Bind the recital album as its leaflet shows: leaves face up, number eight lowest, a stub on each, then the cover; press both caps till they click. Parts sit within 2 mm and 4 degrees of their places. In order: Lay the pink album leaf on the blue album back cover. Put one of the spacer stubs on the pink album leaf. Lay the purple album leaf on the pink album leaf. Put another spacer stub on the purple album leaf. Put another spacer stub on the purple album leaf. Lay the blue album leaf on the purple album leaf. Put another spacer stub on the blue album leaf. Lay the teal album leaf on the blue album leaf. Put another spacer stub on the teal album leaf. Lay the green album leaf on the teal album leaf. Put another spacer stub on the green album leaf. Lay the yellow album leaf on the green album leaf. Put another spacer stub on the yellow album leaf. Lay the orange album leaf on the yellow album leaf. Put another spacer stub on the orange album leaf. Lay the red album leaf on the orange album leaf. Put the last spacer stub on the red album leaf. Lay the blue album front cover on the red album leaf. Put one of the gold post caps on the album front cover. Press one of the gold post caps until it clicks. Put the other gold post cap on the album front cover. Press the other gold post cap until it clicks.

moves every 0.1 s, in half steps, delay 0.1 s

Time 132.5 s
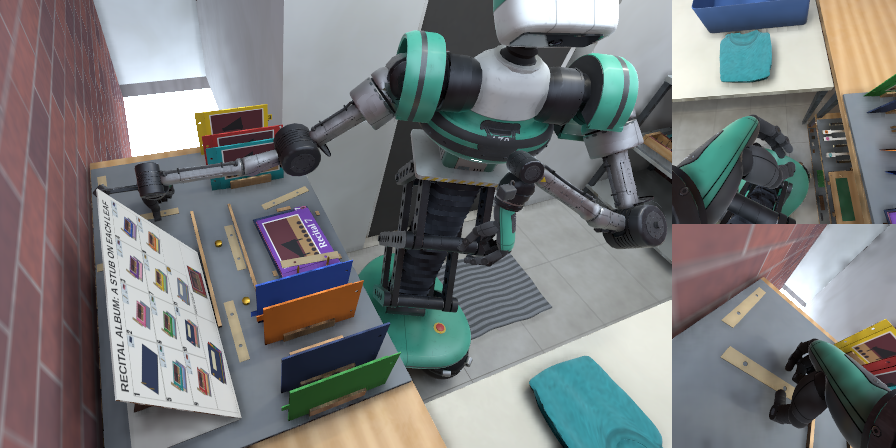C548 R402708438501600500463500593019t517524607i517570608m506544574r490541566l479539560e492650443 L591674392442581509444452567012t515467624i524440625m506440625r490460566l479461560e683652402

R501522499
R501510501
hold
Ri500501500
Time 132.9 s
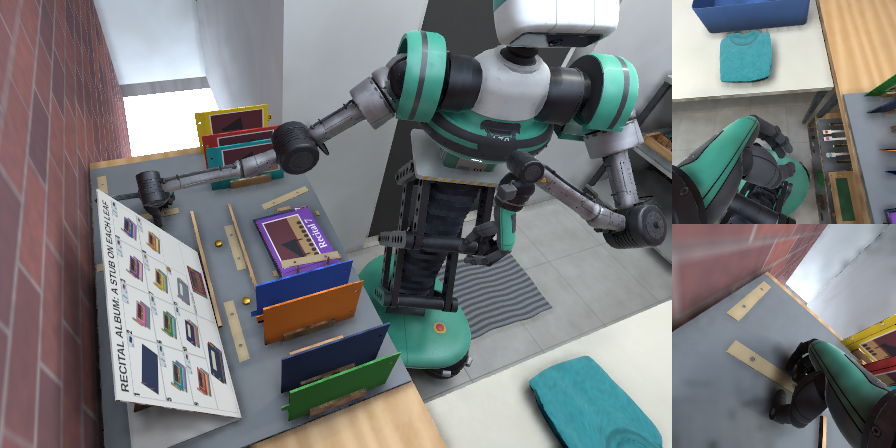C548 R402712437501600500463500593018t517524607i517570608m506544574r490541566l479539560e491648441 L591674392442581509444452567012t515467624i524440625m506440625r490460566l479461560e683652402

hold
hold
R500500500
R500502500
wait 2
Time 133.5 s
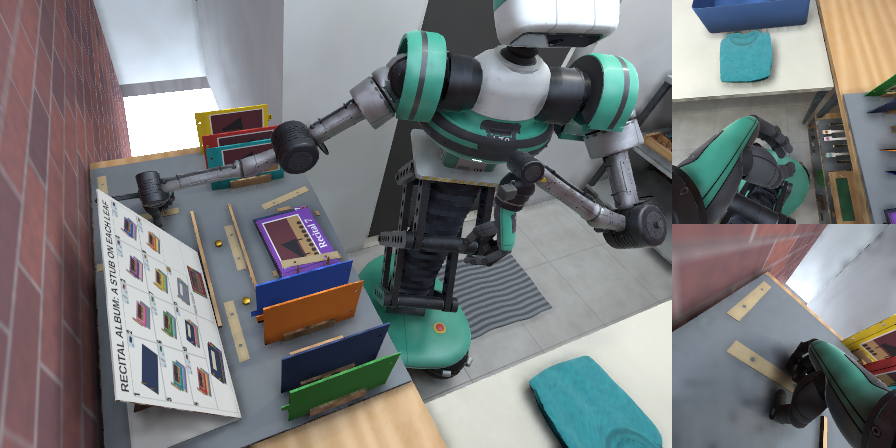C548 R402713437500600500463500593019t517524607i517570607m506544574r490541566l479539560e491648441 L591674392442581509444452567012t515467624i524440625m506440625r490460566l479461560e683652402

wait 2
Ri500502501
hold
Ri499502502
Rt500499500
Rt500503500i500499501
Rt500505500i500496501
Ri500495500
Ri501495500
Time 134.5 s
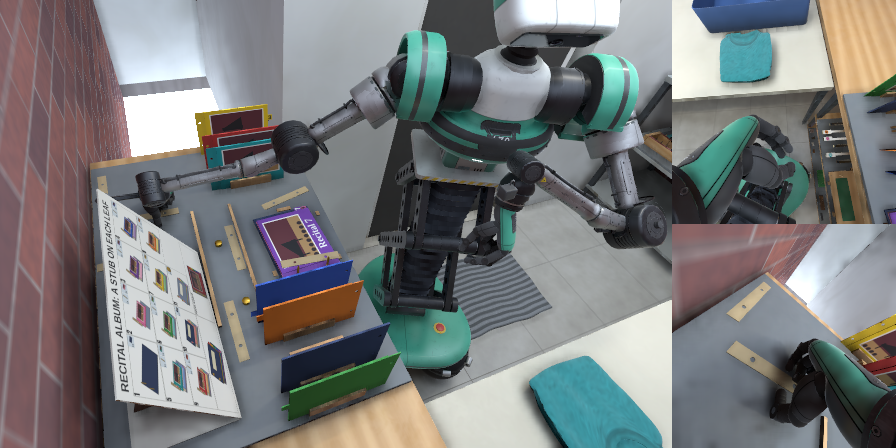C548 R402713437500600500463500593016t517526607i517569608m506544574r490541566l479539560e491648441 L591674392442581509444452567012t515467624i524440625m506440625r490460566l479461560e683652402

Ri501495500
Rt500502500i500495501
Ri500496501
Rt501503500i501495500
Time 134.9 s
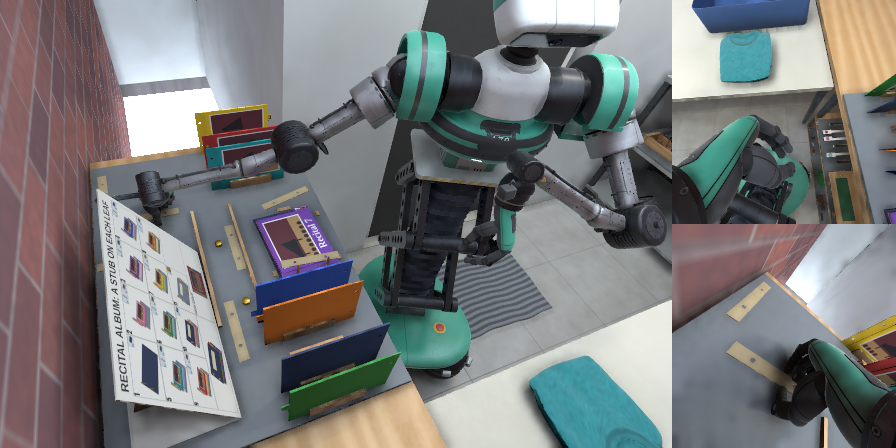C548 R402713437500600500463500593010t517529606i518564607m506544574r490541566l479539560e491648441 L591674392442581509444452567012t515467624i524440625m506440625r490460566l479461560e683652402

Rt501503500i501495500
Rt500501499i500498499l500500499
Rt500504497i500495497m500500497r500500498l500500498
Rt501507496i501493496r500500497l501500497
Rm500500497r500500497
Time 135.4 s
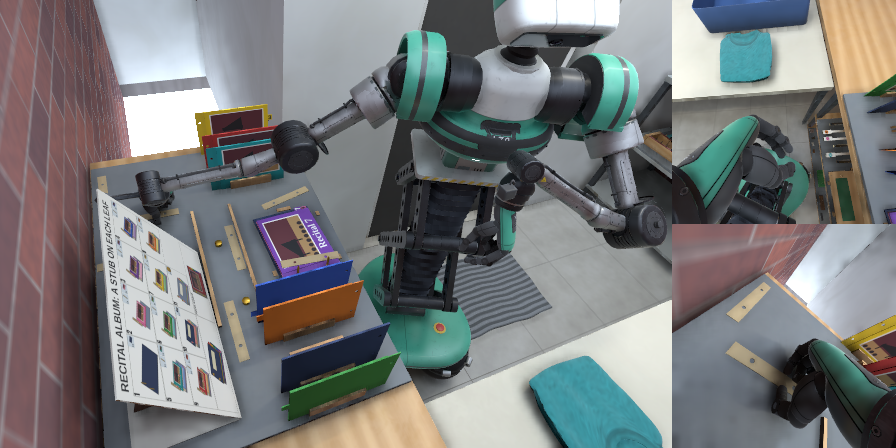C548 R402713437500600500463500593009t517530607i518563608m506544574r490541566l478539559e491648441 L591674392442581509444452567012t515467624i524440625m506440625r490460566l479461560e683652402

Rt501507497i502491497m500500497r500500497l501501497
Rm500500497r500500497
Rm500500497r500500497l500500498
Ri501491496m500500497r500500497l500500498
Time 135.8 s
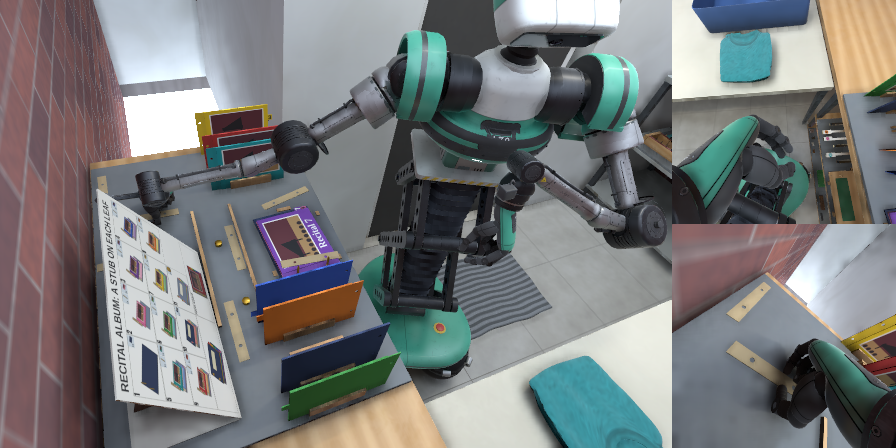C548 R402712437500600500463500593008t518530607i518563608m506544569r490541561l479540555e491648441 L591674392442581509444452567012t515467624i524440625m506440625r490460566l479461560e683652402

R501500499
R503484497m500500497r500501497l500501498
R504464499500498500500
R508448503499494499500t500508496m500500497l500501498
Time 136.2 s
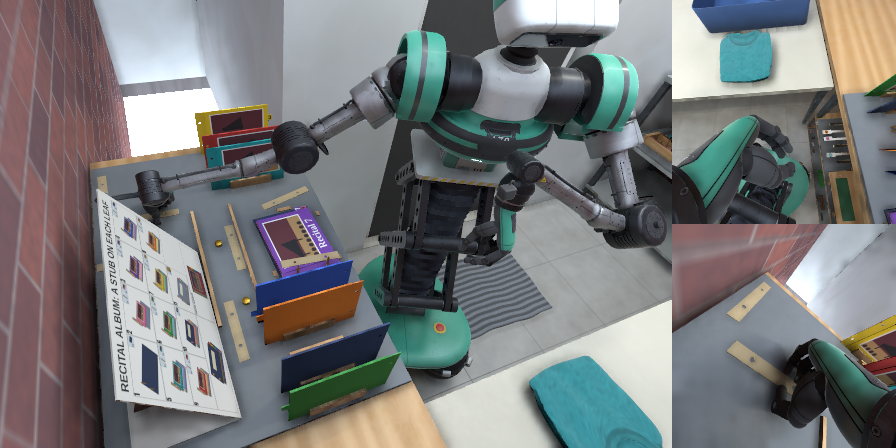C548 R402712437501600500463501593008t518530607i518562608m506544566r490541558l479541553e491648442 L591674392442581509444452567012t515467624i524440625m506440625r490460566l479461560e683652402

R520444503496486496500m500501498r499501499
R537448504493468493500
R555460505490452490500
R568474504490440490500
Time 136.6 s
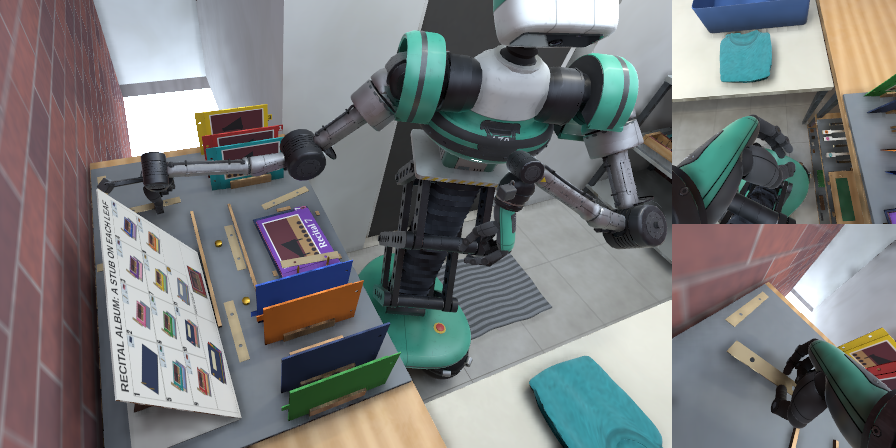C548 R406700437503600497452504587009t518530607i518562608m506545563r490542557l478542551e497658446 L591674392442581509444452567012t515467624i524440625m506440625r490460566l479461560e683652402

R574482499493434493500e568560560
R574486493496432493500e564550561
R572490489497430494500e561540555
R571492485496430496500e561532552
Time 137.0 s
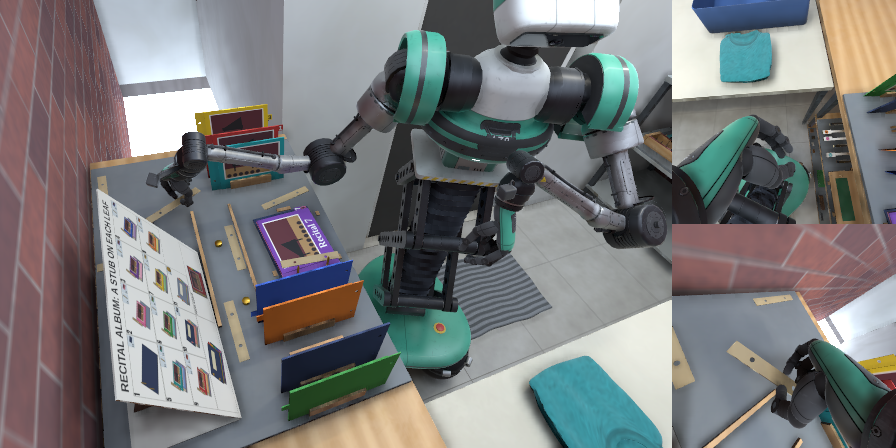C548 R422696437510599496418511556009t518530607i518562608m506545563r490542556l478542551e512671459 L591674392442581509444452567012t515467624i524440625m506440625r490460566l479461560e683652402

R571490482496430498500
R570490480497430500500
R570488478497430503500
R570488475497430503500
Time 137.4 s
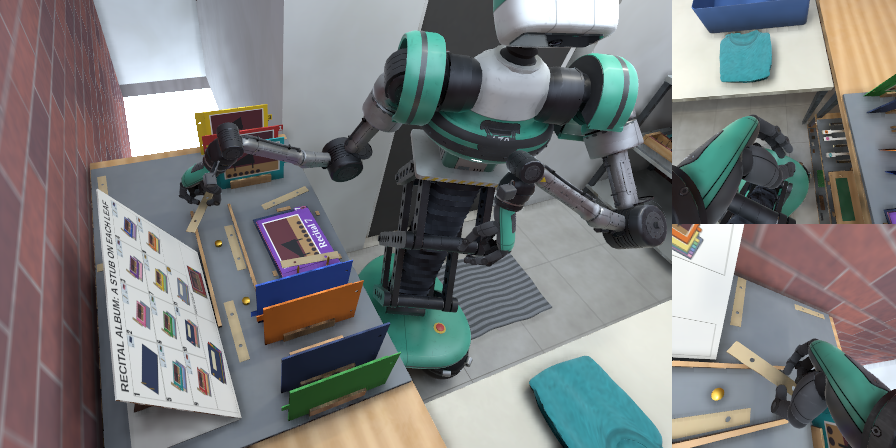C548 R437694434512599501401512506009t518530607i518562608m506545563r490542556l478542551e524676470 L591674392442581509444452567012t515467624i524440625m506440625r490460566l479461560e683652402

R570488472497430503500
R570486469496430504500
R570484466496430504500
R570484463497432506500
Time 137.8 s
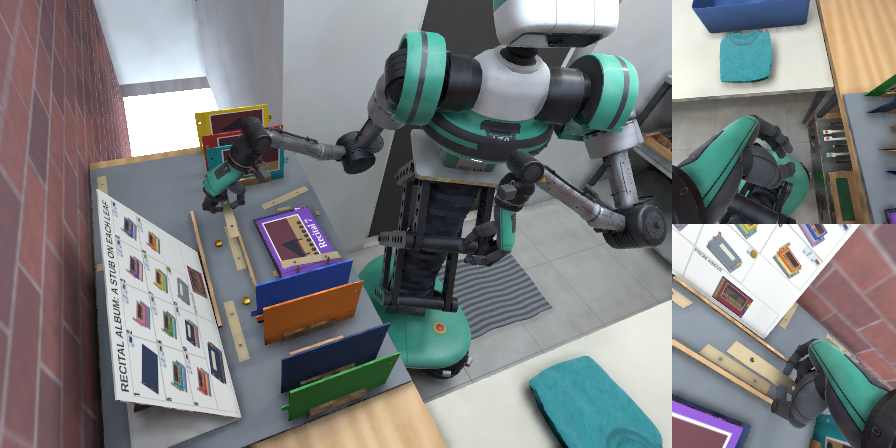C548 R452692428507600505411508456009t518530607i518562608m506545563r490542556l478542551e533677480 L591674392442581509444452567012t515467624i524440625m506440625r490460566l479461560e683653402

R573484461497432506500
R573482458496430504500
R573482455496430504500
R575482451494430503500e484480535
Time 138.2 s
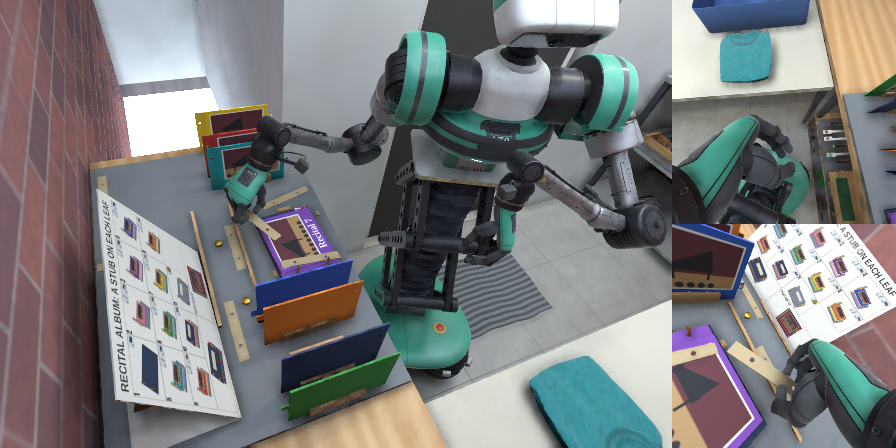C548 R468688420499600505444504417009t518530607i518562608m506545563r490542556l478542551e536675487 L591674392442581509444452567012t515467624i524440625m506440625r490460566l479461560e683653402

R576482447496430501500e455462551
R579486444496430498500e443460541
R582494441496432496500e447476509
R581514437499434493500e457494481
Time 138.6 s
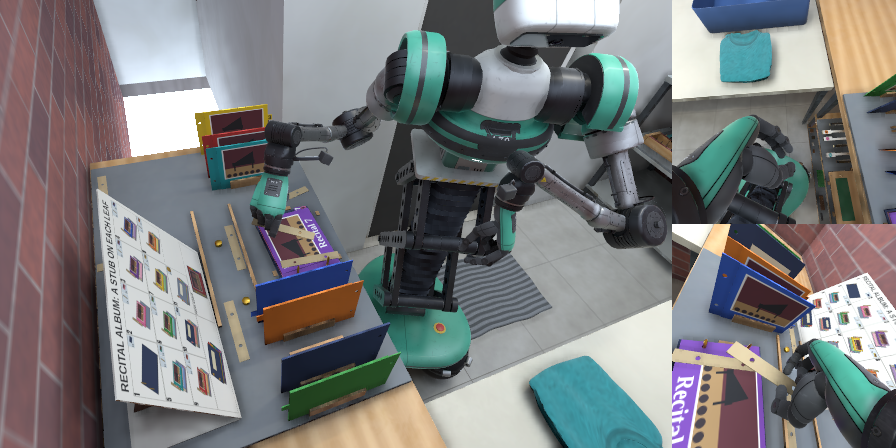C548 R484685409494600502494501400009t518530607i518562608m506545563r490542556l478542551e528669496 L591674392442581509444452567012t515467624i524440625m506440625r490460566l479461560e683652402

R574532438499440490500e462500469
R549544456500460492500e482504478
R523548478500482494500
R507530493497494497500
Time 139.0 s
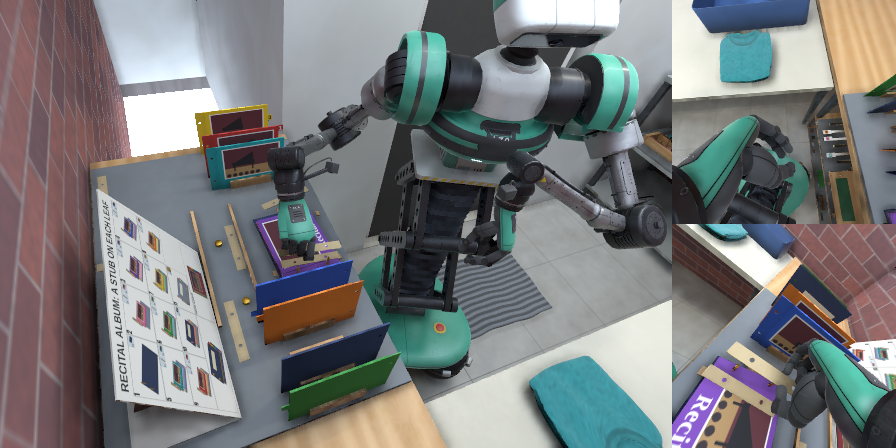C548 R499691397499600501534501406009t518530607i518562608m506545563r490542556l478542551e520668491 L591674392442581509444452567012t515467624i524440625m506440625r490460566l479461560e683652402

R501508499499498499500
hold
Rt499508496r500501499
hold
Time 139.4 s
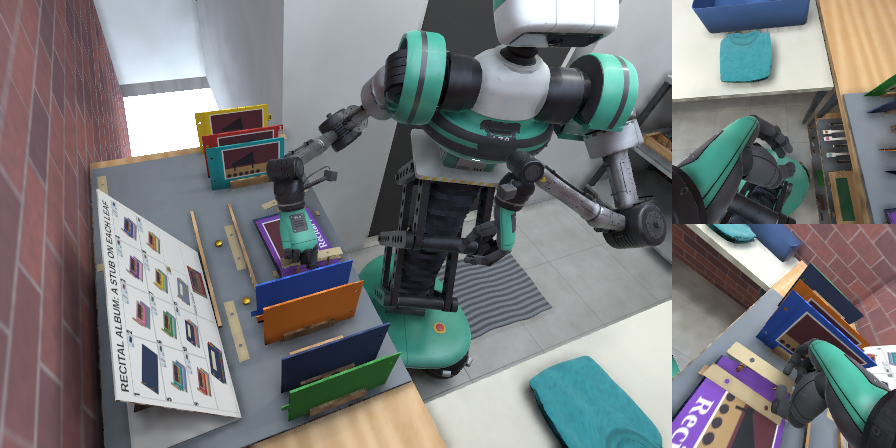C548 R500695396500600500537500407009t518530607i518562608m506545563r490542556l478542551e520668491 L591674392442581509444452567012t515467624i524440625m506440625r490460566l479461560e683652402

R500498500
hold
hold
R506502500502498496500
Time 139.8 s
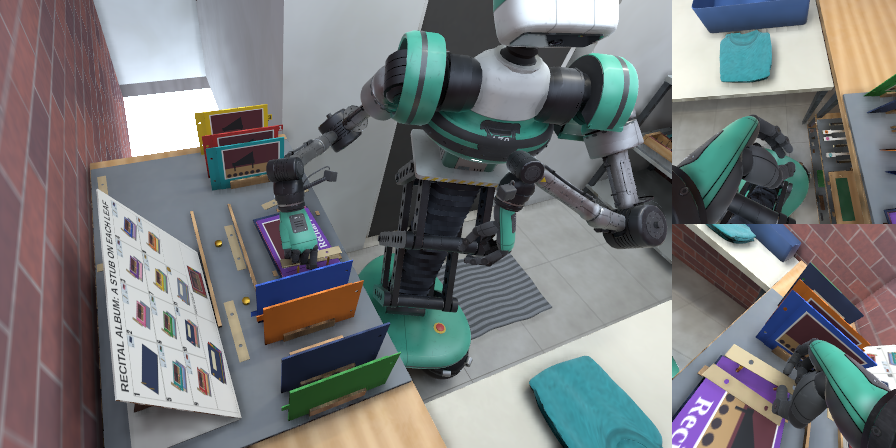C548 R500695396500600500537500407009t517530607i518563608m506545563r490543556l478542551e520668491 L591674392442581509444452567012t515467624i524440625m506440625r490460566l479461560e683652402

R508506500503496492500
R506504500
hold
hold
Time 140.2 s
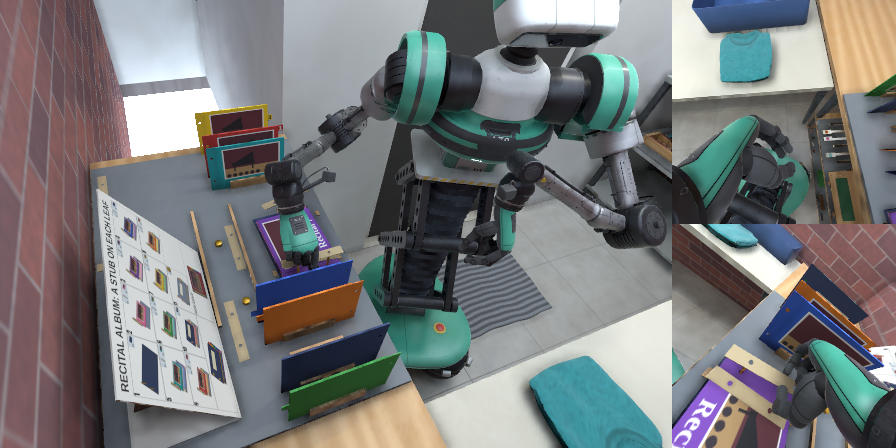C548 R501696396504600502539500408009t517530607i518563608m506545563r490543556l478542551e520668490 L591674392442581509444452567012t515467624i524440625m506440625r490460566l479461560e683652402

hold
hold
R500506506500502500500
R498512510500506500500
R498506507
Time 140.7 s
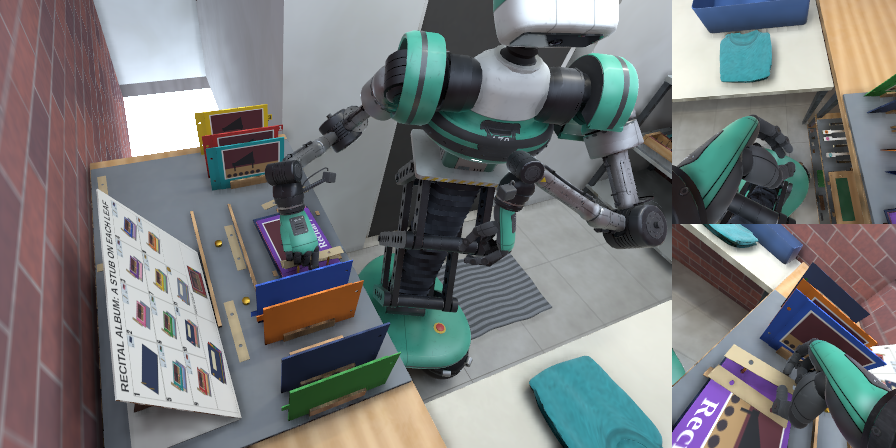C548 R502697397504600502538500407009t517530607i518563608m506545563r490543556l478542551e520668491 L591674392442581509444452567012t515467624i524440625m506440625r490460566l479461560e683652402

R500500503
hold
hold
hold
R499506501
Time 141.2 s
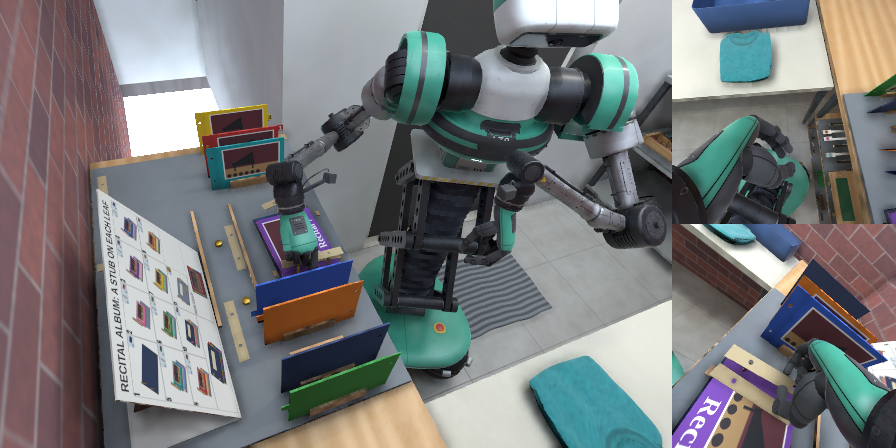C548 R501698398504600501536500407009t517530607i518563608m506545563r490543556l478542551e522669492 L591674392442581509444452567012t515467624i524440625m506440625r490460566l479461560e683652402

R497516500
R497518500
R500514500
R500510500
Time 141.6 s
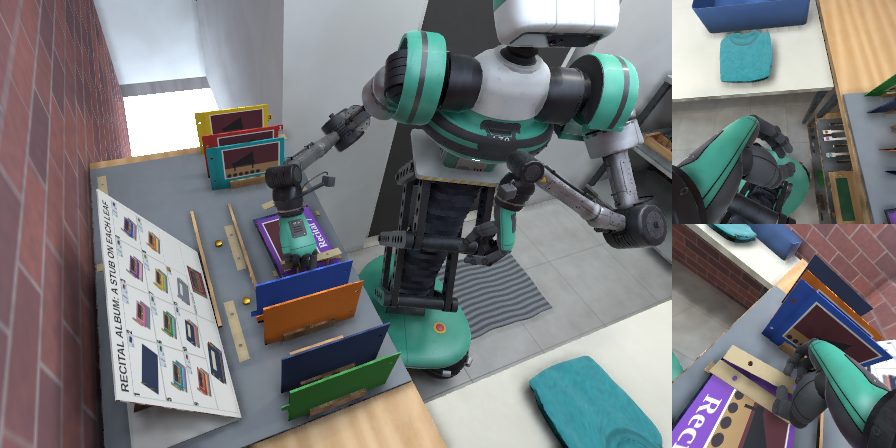C548 R501701398504600501537500407008t516530607i518561606m506545563r490543556l478542551e522669492 L591674392442581509444452567012t515467624i524440625m506440625r490460566l479461560e683652402

Rt501509495i501494500
Rt501504499i500497500
Rt500496503i499502503m500499511r500497510l501497509
Rt500499503i499499503
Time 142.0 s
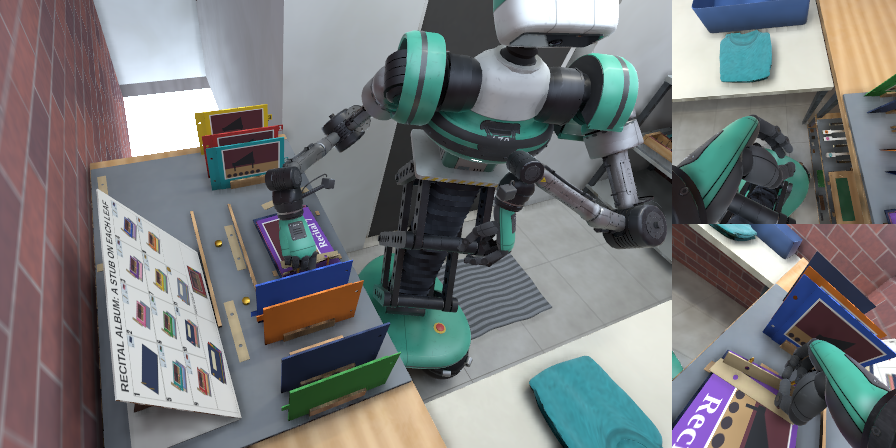C548 R501702397504600502536500407000t517539603i519553605m506545563r490542556l478541551e523669492 L591674392442581509444452567012t515467624i524440625m506440625r490460566l479461560e683652402

Rt500501502i500498502r500499508
Ri500496500m500500503
R500492500t500496500i499507500
R500474500t500490501i498514500
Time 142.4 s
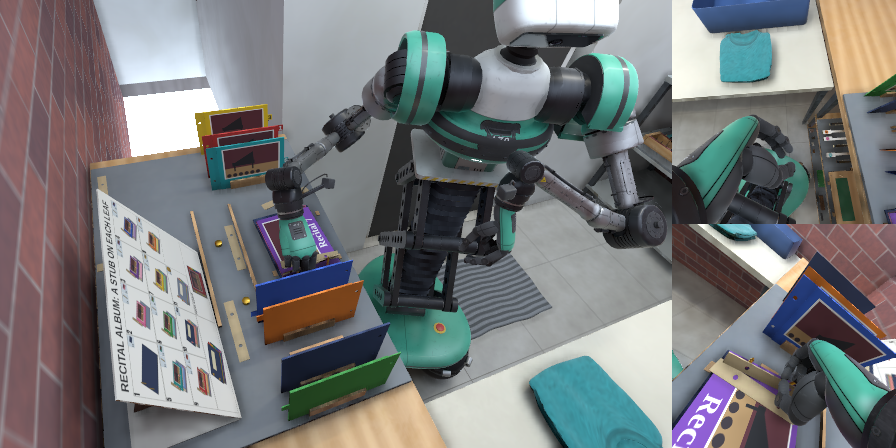C548 R501702397504600501536500407000t517538606i519553608m506543574r490540566l479539560e523669492 L591674392442581509444452567012t515467624i524440625m506440625r490460566l479461560e683652402

R500464500t500488500i498517500
R500476500t500490500
hold
Ri500501500
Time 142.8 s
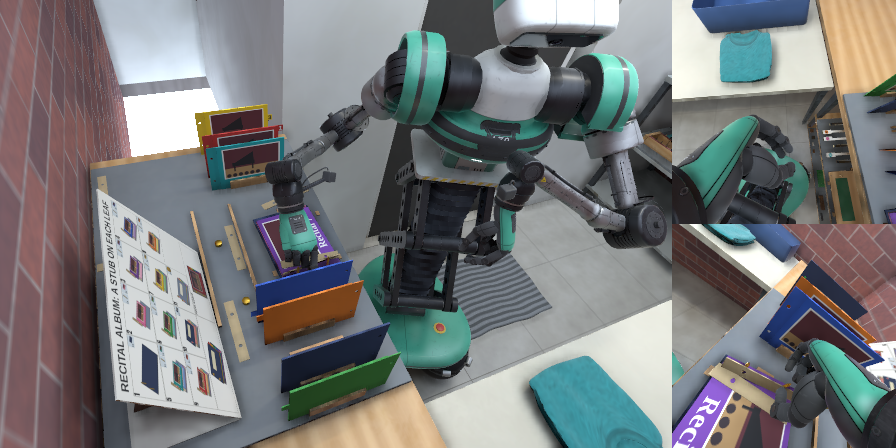C548 R501697398504600501536500407017t517525606i517570608m506543574r490540566l479539560e521668491 L591674392442581509444452567012t515467624i524440625m506440625r490460566l479461560e683652402

hold
Rt499499500
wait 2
R515498510500494503500
R529498519497490506500
R528510518497490506500
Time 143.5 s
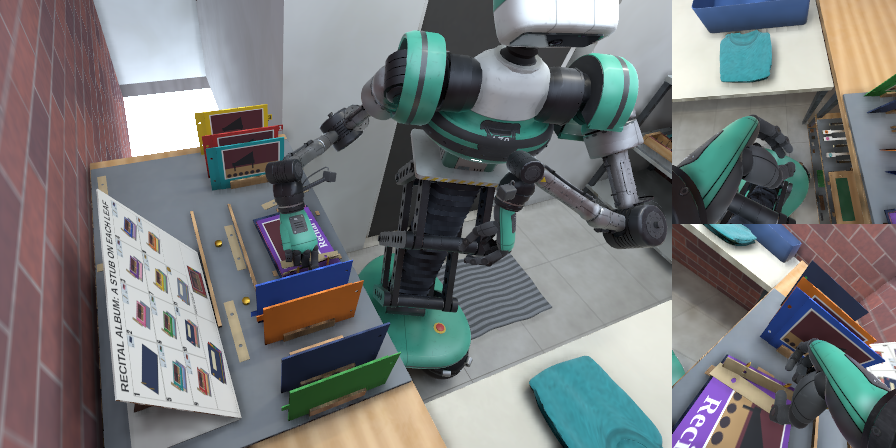C548 R502697398503600501538500408019t517523606i517571608m506543574r490540566l479539560e522668492 L591674392442581509444452567012t515467624i524440625m506440625r490460566l479461560e683652402

R518522513498492504500
R508528506
R503528503
R500522500
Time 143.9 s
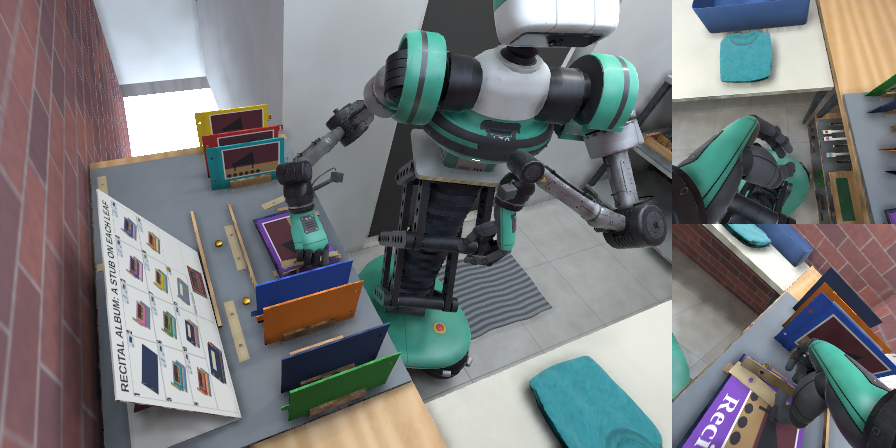C548 R506702401500600500543500410019t517523606i517571608m506543574r490540566l479539560e526667496 L591674392442581509444452567012t515467624i524440625m506440625r490460566l479461560e683652402

R500516500
hold
hold
R500498500
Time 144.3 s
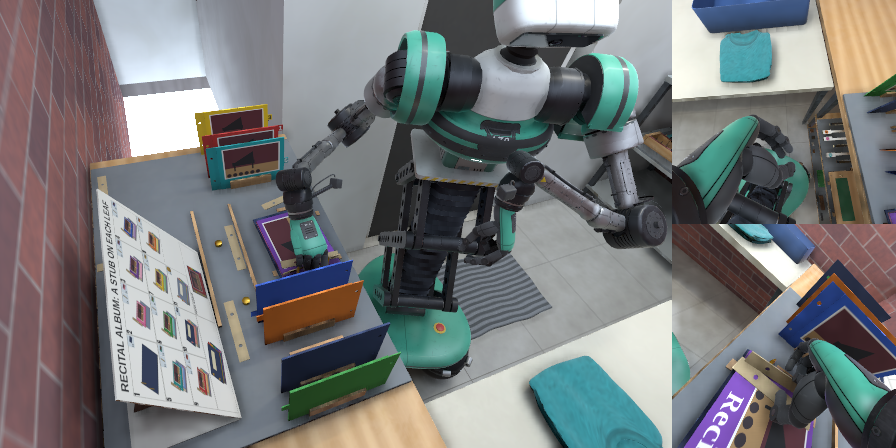C548 R506706401500600500543500410019t517523606i517571608m506543574r490540566l479539560e527668497 L591674392442581509444452567012t515467624i524440625m506440625r490460566l479461560e683652402

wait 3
Rt501505500i501495500
hold
Ri501495500
Rt500502500i500495500
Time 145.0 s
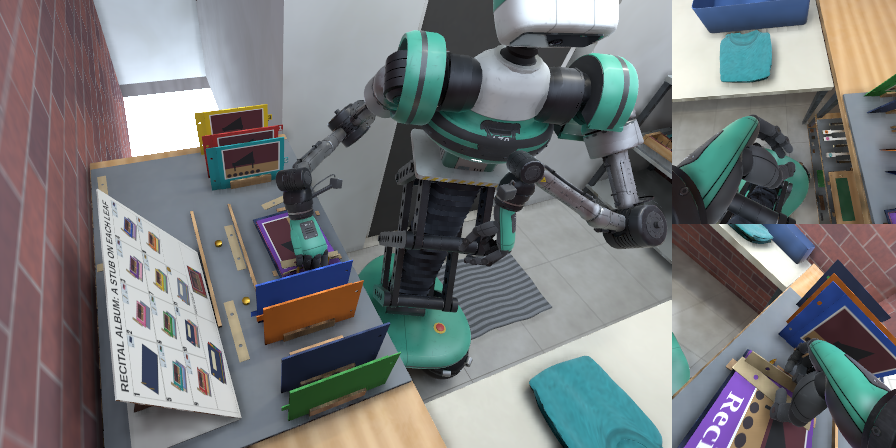C548 R506706401500600500543500410014t517527606i518567608m506543574r490540566l479539560e527668497 L591674392442581509444452567012t515467624i524440625m506440625r490460566l479461560e683652402

Ri500495500
Rt500502500i500495500
Rt500503500i500495500
Rt500504500i500495500
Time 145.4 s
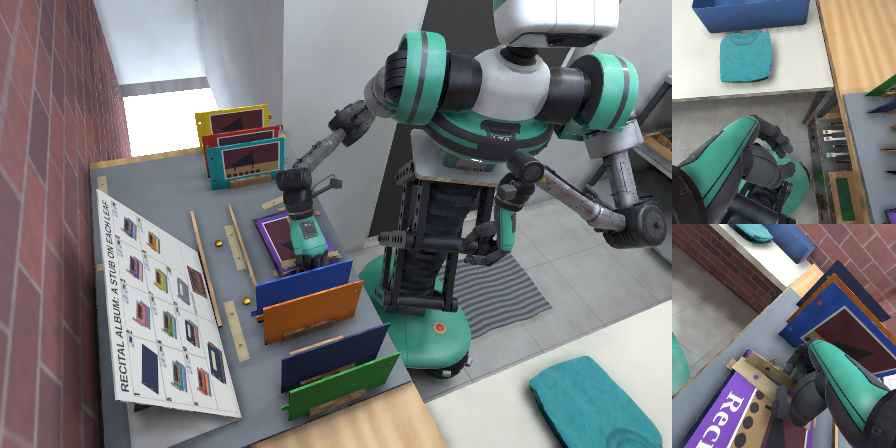C548 R506706401500600500543500410008t517529606i518561608m506543574r490540566l479539560e527668497 L591674392442581509444452567012t515467624i524440625m506440625r490460566l479461560e683652402

Rt500504500i500495500
Rt500504500i500495500
Rt500503500i501495500
Rt500503500
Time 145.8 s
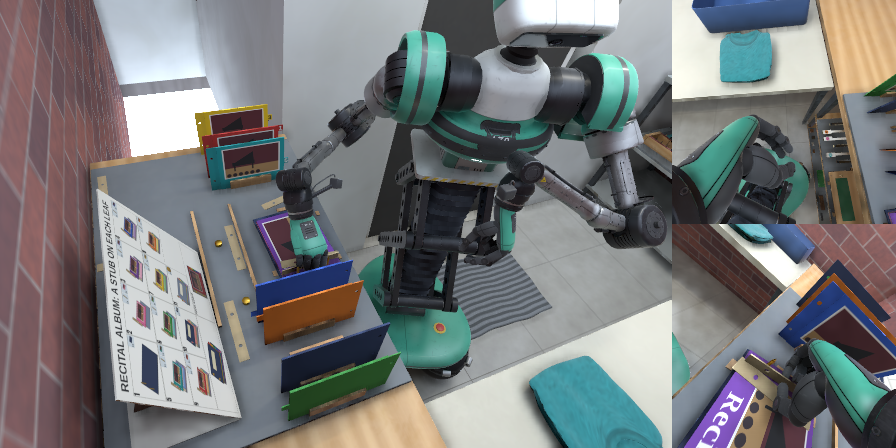C548 R506706401500600500543500410000t517534607i519555608m506543574r490540566l479539560e527668497 L591674392442581509444452567012t515467624i524440625m506440625r490460566l479461560e683652402

Rt500503500i500497499
Rt500504500
Rt500500499
Rt501502498i501496498m500500499r500500499l500501499
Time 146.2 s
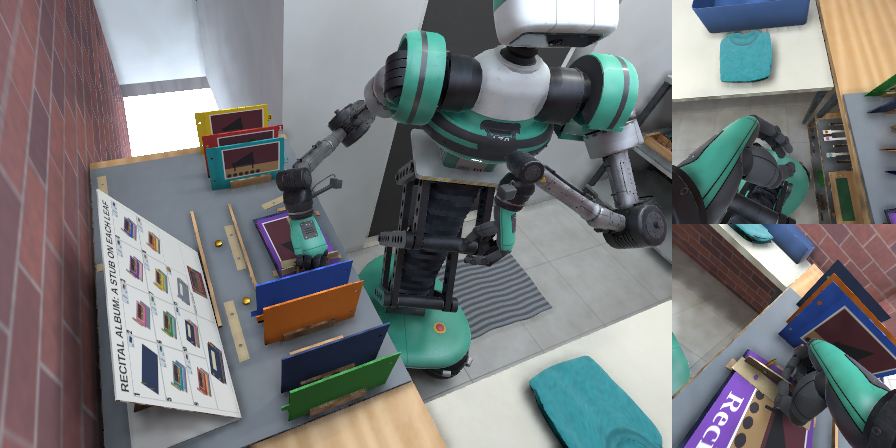C548 R506706401500600500543500410000t517537607i519552608m506543574r490540566l479539560e527668497 L591674392442581509444452567012t515467624i524440625m506440625r490460566l479461560e683652402

Rt501505497i501493496m500500497r500500497l500500497
Rt501507496i502492495m500500497l501500497
Rm500500497r500500497l501500497
Rt501508496m500500497r500500497l501501497
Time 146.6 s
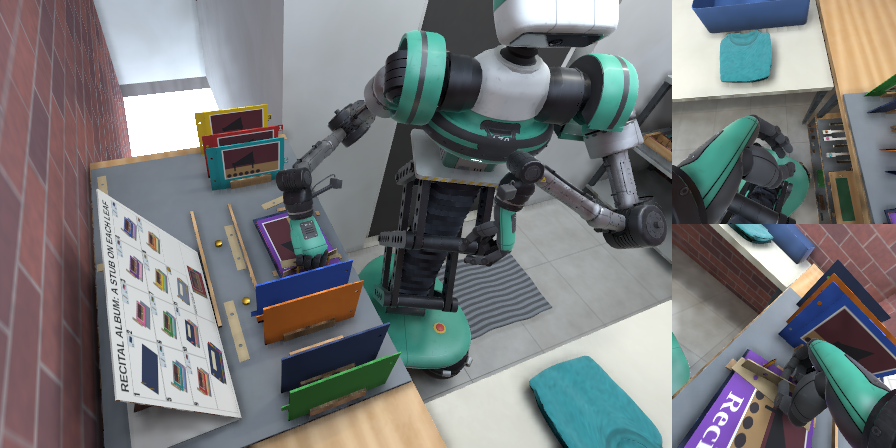C548 R506706401500600500543500410000t518537606i519550608m507543572r490540564l479539557e527668497 L591674392442581509444452567012t515467624i524440625m506440625r490460566l479461560e683652402

Rm500500497r500500497
Rm500500497r500500497l500500498
Rm500500497r500501497l500500498
R500488500
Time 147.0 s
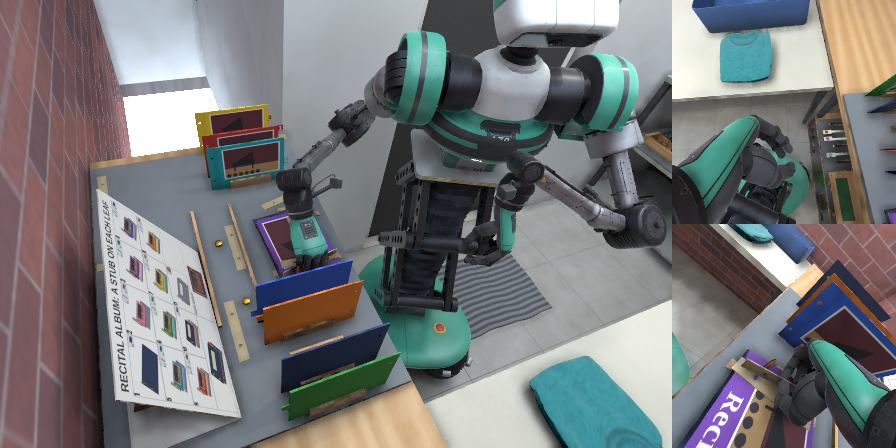C548 R506706401500600500543500410000t518537606i519550608m507543568r490540560l479540554e527668497 L591674392442581509444452567012t515467624i524440625m506440625r490460566l479461560e683652402

R500470500m500500497r500501498l500501498
R501450499
R501434499
R504414490499498499500m500501498r500501499l500501499
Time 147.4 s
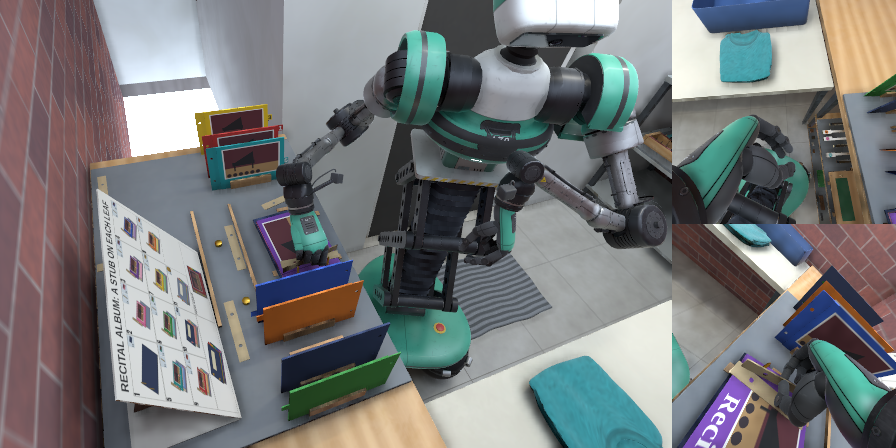C548 R506700401500600500543500410000t518537606i519550608m507544564r490541557l479540552e525667497 L591674392442581509444452567012t515467624i524440625m506440625r490460566l479461560e683652402

R513394479496498498500
R522388462494496500500e454504449
R530396444494494500500m500501500r499501499
R537414423497492500500
